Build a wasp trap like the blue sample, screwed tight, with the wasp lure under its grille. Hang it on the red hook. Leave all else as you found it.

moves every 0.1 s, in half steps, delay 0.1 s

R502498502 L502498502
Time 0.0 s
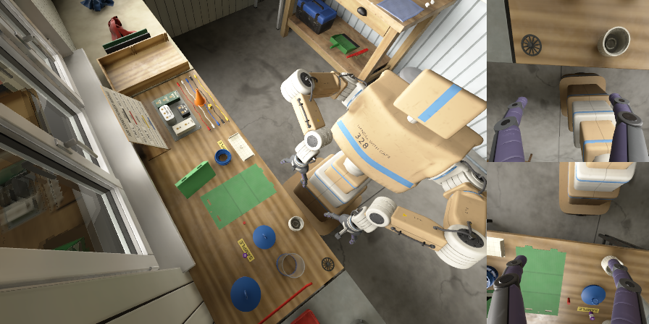C567 R559745341500600500563500422126t500426646i500574647e549657392 L607755282500600500437500578126t500575646i500426647e652664260

B503500499
B509499497
L500498500 B517497493
B525495490
B532494488
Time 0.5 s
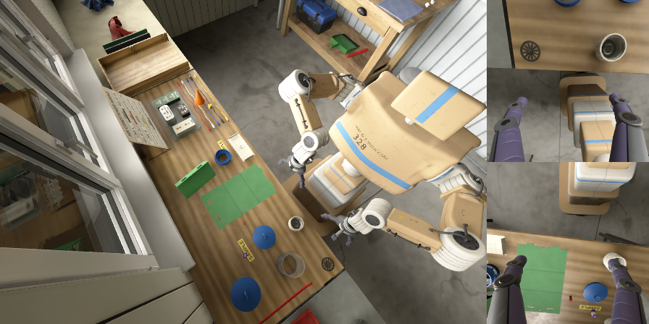C567 R555745340500600500562500422126t500426646i500574647e546657391 L601755280500600500438500579126t500575646i500426647e647665258

B536494487
B539494486
B538493486
B534494487
B530495488
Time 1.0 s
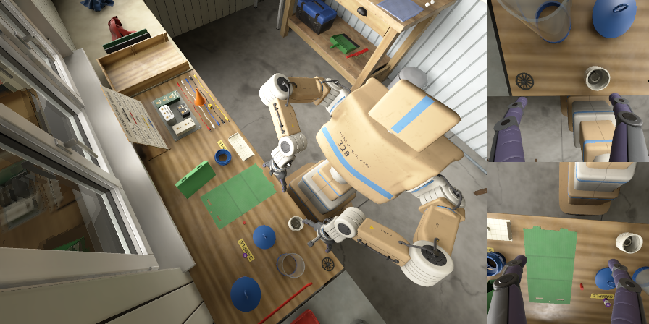C567 R535745336500600500558500418126t500426646i500574647e530657387 L578755273500600500442500581126t500575646i500426647e624664249

B523496491
B515497494
R504496502 B507499498
hold
hold
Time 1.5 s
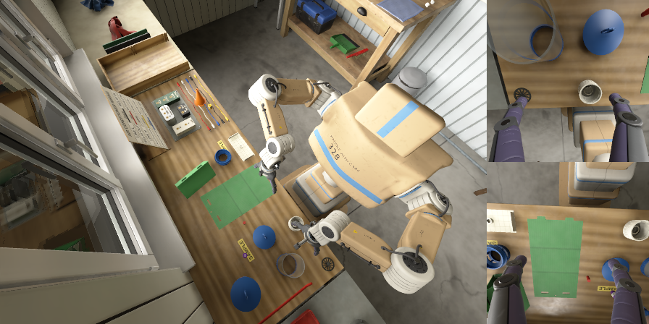C567 R526745334500600500556500417126t500426646i500574647e520657386 L568755271500600500444500583126t500575646i500426647e611664245

hold
hold
hold
hold
hold
R495500515498502502500t500510500i500490500e499494510 L510502495502490498500t500489500i500511500
